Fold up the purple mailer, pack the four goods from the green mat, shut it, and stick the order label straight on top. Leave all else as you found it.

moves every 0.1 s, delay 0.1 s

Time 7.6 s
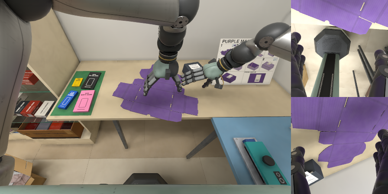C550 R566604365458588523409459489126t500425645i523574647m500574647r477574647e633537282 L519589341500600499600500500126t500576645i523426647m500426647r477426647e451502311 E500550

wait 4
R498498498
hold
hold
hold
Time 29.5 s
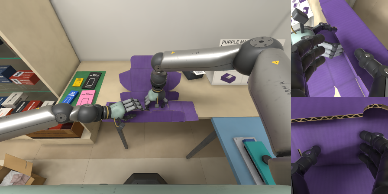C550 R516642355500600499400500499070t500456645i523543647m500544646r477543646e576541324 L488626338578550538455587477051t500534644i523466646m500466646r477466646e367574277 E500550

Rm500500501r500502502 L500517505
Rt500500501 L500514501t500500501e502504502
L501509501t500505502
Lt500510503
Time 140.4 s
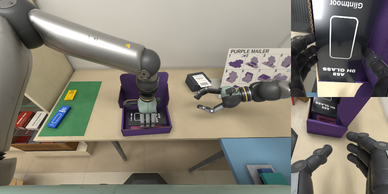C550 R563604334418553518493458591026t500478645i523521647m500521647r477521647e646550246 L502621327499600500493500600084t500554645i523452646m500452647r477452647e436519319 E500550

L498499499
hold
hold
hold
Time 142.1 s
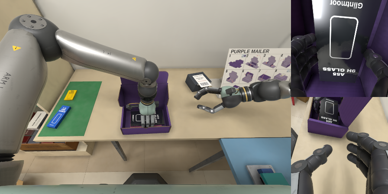C550 R563604334418553518493458590026t500478645i523521647m500521647r477521647e646550246 L502637333500600500493500600084t500554645i523452646m500452647r477452647e438530323 E500550

L499504499t500497500i500502500m500502500r500502500
Lt500501500i500499500m500499500r500499500
hold
Li500499500m500499500r500499500
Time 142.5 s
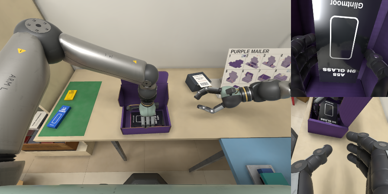C550 R563604334418553518493458590026t500478645i523521647m500521647r477521647e646550246 L502639333500600500493500600087t500556645i523451646m500451647r477451647e438531323 E500550

Lt500501500i500499500m500499500r500499500
Lt500502500i500497500m500497500r500496500
Lt500504500i500496500m500496500r500496500
hold
Lt500503500
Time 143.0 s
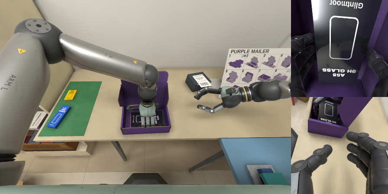C550 R563604334417553518493458590026t500478645i523521647m500521647r477521647e646550246 L502639333500600500493500600094t500559645i523447646m500447647r477447647e438531323 E500550

L499498499t500502500
L499495499t500502500e501495499
L499489499t500501500e500491498
L498475498t500499500e497485496
L497462494t500494500i500502500m500502500r500501500e493477493
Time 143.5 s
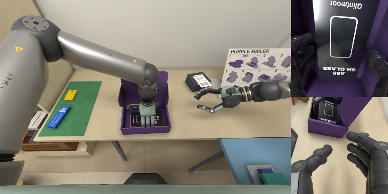C550 R563604334417553518493458590026t500478645i523521647m500521647r477521647e646550246 L502636333500600500493500600096t500561645i523447646m500447647r477447647e437526322 E500550

L494463483t500491500i500506500m500505500r500505500e489476492
L489472471t500489500i500509500m500509500r500508500
L481481465500498500500t500488500i500511500m500511500r500511500
L473490465499493500500t500490500i500505500m500511500r500511500
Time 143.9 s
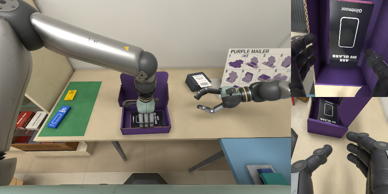C550 R563604334417553518493458590026t500478645i523521647m500521647r477521647e646550246 L499621324500600501493499600081t500552645i523453646m500453647r477452647e430518319 E500550

L461495475499487500500t500492500i500505500m500505500r500505500
L453498488500482500500t500494500i500505500m500504500r500505500
L448499495500478500500t500504500i500501500m500501500r500501500e450501484
L445500497499477500500t500499500i500504500m500504500r500505500e448502479
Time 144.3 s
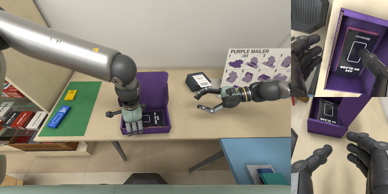C550 R563604334417553518493458590026t500478645i523521647m500521647r477521647e646551246 L481620315500600501471499596065t500544645i523460646m500460647r477460647e411518314 E500550

L445500500499478500500i500501500m500501500r500501500e448506476
L446501503500479500500t500495500i500502500r500501500e450509473
L446503505500481500500t500495500e453511470
L446504508500482501500t500497500i500502500m500502500r500501500e457512469
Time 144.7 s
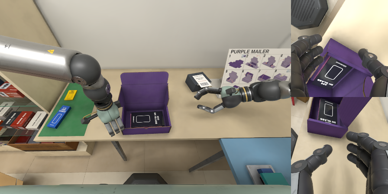C550 R564604334417553518493458590026t500478645i523521647m500521647r477521647e646550246 L458620316501600500441500581063t500543645i523461646m500462647r477462647e388522301 E500550

L448505511500484501500t500494500i500504500m500504500r500504500e464513470
L448506513500485500500t500499500i500501500m500501500r500500499e468515469
L448507515500486500500t500499500i500499500m500499500r500499500e470515469
L448507516501486501500e475515472
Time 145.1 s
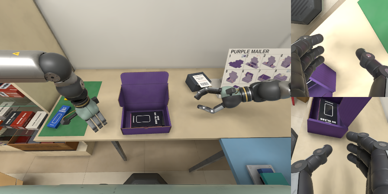C550 R564604334417553518493458590026t500478645i523521647m500521647r477521647e646550246 L435623321501600500424501565057t500539645i523464646m500464647r477464646e372528287 E500550

L447507516501486501500m500498500e480513474
L448507516500486500500e484512477
L448507515500486500500e488512481
L447507516501486501500e490509483
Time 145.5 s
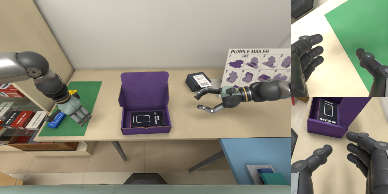C550 R564604334418553518493458590026t500478645i523521647m500521647r477521647e646550246 L412626329501600500412501547059t500539645i523462646m500462647r477462647e365534276 E500550

L448507516501486501500
L449507516500486501500
L448507516500486501500
L452506514501487500500
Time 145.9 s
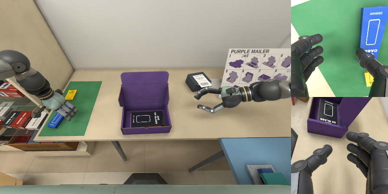C550 R564604334418553518493458590026t500478645i523521647m500521647r477521647e646550246 L389630336500600499404500527059t500539645i523462646m500462647r477462647e362537272 E500550

L471503508501492500500
L490501503
L501499500
hold
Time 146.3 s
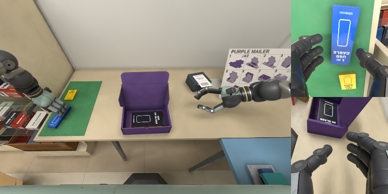C550 R564604334418554518493458590026t500478645i523521647m500521647r477521647e646550246 L379631339501600500402501518059t500539645i523462646m500462647r477462647e362538271 E500550

hold
hold
hold
L501499499
hold
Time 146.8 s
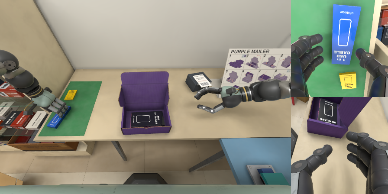C550 R564604334418554518493458590026t500478645i523521647m500521647r477521647e646550246 L379631339500600500402500518059t500539645i523462646m500462647r477462647e362538271 E500550

hold
hold
L497508497
L494518495
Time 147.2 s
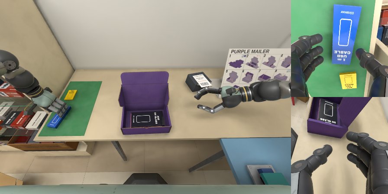C550 R564604334418553518493458590026t500478645i523521647m500521647r477521647e646550246 L379633339500600500402500518059t500539645i523462646m500462647r477462647e362539271 E500550

L495519495
L498516498
L500515499
L500513499t500498500i500502500m500502500r500502500
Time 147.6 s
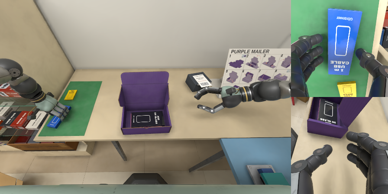C550 R564604334418554518493458590026t500478645i523521647m500521647r477521647e646550246 L378641338500600500402500518059t500539645i523462646m500462647r477462647e362541272 E500550

L500508499t500495500i500505500m500505500r500505500
hold
Lt500495500i500505500m500505500r500505500
Lt500495500i500505500m500505500r500505500
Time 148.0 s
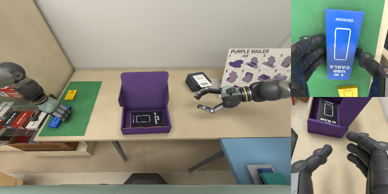C550 R564604334418553518493458590026t500478645i523521647m500521647r477521647e646550247 L378642338501600500402501518053t500536645i523464646m500465647r477466647e361542272 E500550

Lt500495500m500505500r500505500
Lt500494500i500505500m500505500r500505500
Li500505500m500505500r500501500
Lt500499500i500505500m500505500
Li500505500m500501500
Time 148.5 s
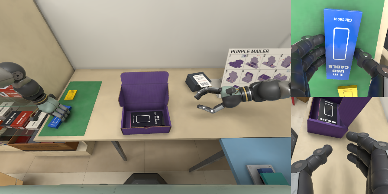C550 R564604334418553518493458590026t500478645i523521647m500521647r477521647e646550247 L378642338500600500402500518048t500534646i523468647m500468647r477469647e362542272 E500550

Li500505500
hold
Li500505500
hold
Lt500498499i500501500
Lt500493498i500503499m500503499r500503499
Lt500489498i500505499m500505499r500506499
Lt500488497i500507499m500507499r500507499
Lr500507499
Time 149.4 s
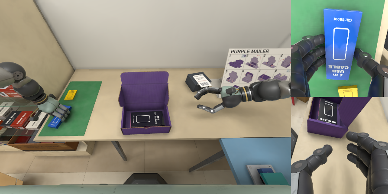C550 R564604334418553518493458590026t500478645i523521647m500521647r477521647e646550247 L378642338501600500402501518046t500532645i523468646m500469646r477469647e362542272 E500550

L499498499
L498494499t500490498
L501485498500501501500m500507499
L507477496500503501500
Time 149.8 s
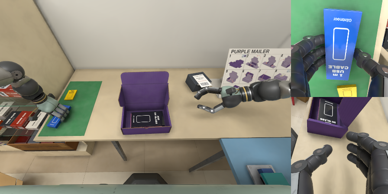C550 R564604334418554518493458591026t500478645i523521647m500521647r477521647e646550246 L378639337500600500402500518045t500532645i523469646m500469647r477469647e362541271 E500550

L522477491500509500500
L537482485500515500500
L546486482500519500500e501492501
L549487481500521500500e504489506
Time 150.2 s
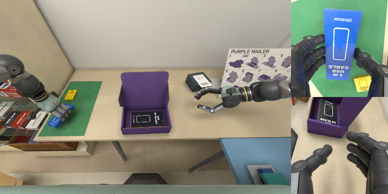C550 R564604334418554518493458590026t500478645i523521647m500521647r477521647e646550246 L392632332500600500407500538045t500532645i523469646m500469647r477470647e361539270 E500550

L550488480500521500500
L551488479499521500500
L550488480499521500500
L551488480499521500500
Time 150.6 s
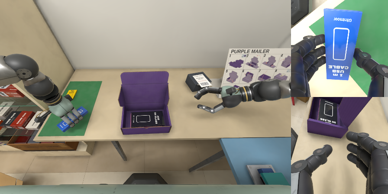C550 R564604334418554518493458590026t500478645i523521647m500521647r477521647e646550246 L413626324499600500424499565045t500532645i523469646m500469647r477470647e364534276 E500550

L551488480500521499500
L550489481500521499500e520482527
L550490482499520500500e526480533
L550491485499518500500e532483536
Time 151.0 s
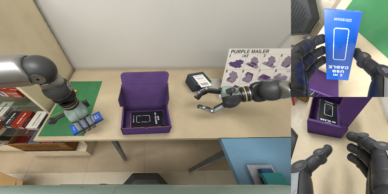C550 R564604334418553518493458590026t500478645i523521647m500521647r477521647e646550246 L436622316499600501448499585045t500532645i523469646m500469647r477470647e374527288 E500550

L550493488499516499500e536484535
L551493491500515499500e540485534
L551495494500514499500e545488534
L552497497500513499500e549490532
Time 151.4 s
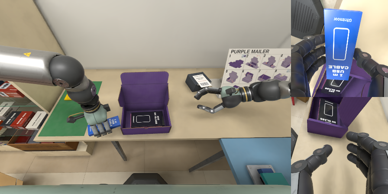C550 R564604334418553518493458591026t500478645i523521647m500521647r477521647e646550246 L458619313499600500469499595045t500532645i523469646m500469647r477470647e391520303 E500550

L554498500500511499500
L554499501500509500500
L553499503500508500500
L552500505500509499500
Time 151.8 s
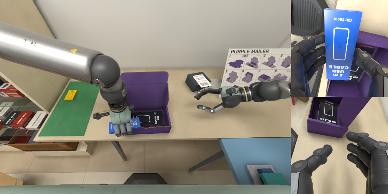C550 R563604334418553518493458591026t500478645i523521647m500521647r477521647e646550246 L482619314499600500484499599045t500532645i523469646m500469647r477470647e415518315 E500550

L546502510500508499500e545500512
L539503517500505499500
L528504527500503499500
L517505532
